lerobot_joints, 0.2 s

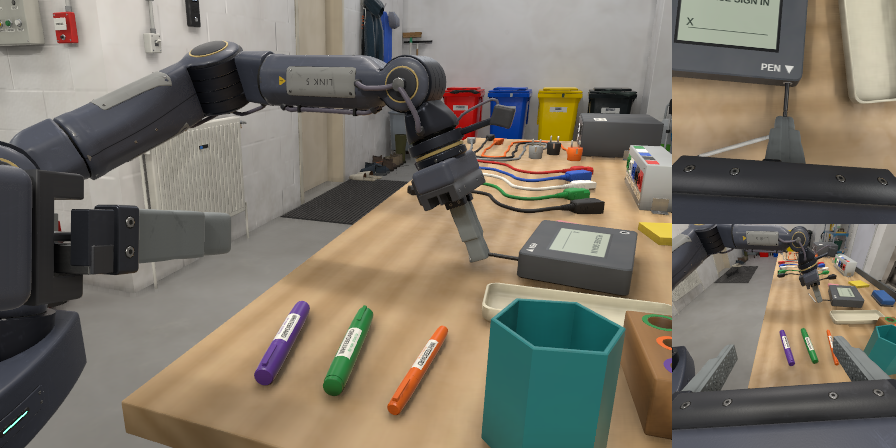R joints 12 14 6 113 61 65 52, 425 -76 163, 16 95 -27, 99 -15 8, 110. L joints 45 53 66 71 114 -63 -2, 641 331 24, 40 -14 -90, -32 -95 0, 0. Torso joints 398. Camera 599 -316 248, -20 94 -29, 98 21 -1
{"right_j1.pos": 12.1, "right_j2.pos": 14.0, "right_j3.pos": 5.5, "right_j4.pos": 113.4, "right_j5.pos": 61.3, "right_j6.pos": 65.3, "right_j7.pos": 51.5, "right_grip.pos": 100, "left_j1.pos": 45.3, "left_j2.pos": 53.2, "left_j3.pos": 66.0, "left_j4.pos": 71.5, "left_j5.pos": 114.3, "left_j6.pos": -63.5, "left_j7.pos": -1.9, "left_grip.pos": 0, "t1.pos": 397.8}

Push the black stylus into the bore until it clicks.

{"right_j1.pos": 12.1, "right_j2.pos": 14.0, "right_j3.pos": 5.5, "right_j4.pos": 113.4, "right_j5.pos": 61.3, "right_j6.pos": 65.3, "right_j7.pos": 51.5, "right_grip.pos": 100, "left_j1.pos": 42.0, "left_j2.pos": 55.0, "left_j3.pos": 65.0, "left_j4.pos": 67.1, "left_j5.pos": 113.8, "left_j6.pos": -64.6, "left_j7.pos": -2.7, "left_grip.pos": 0, "t1.pos": 397.8}
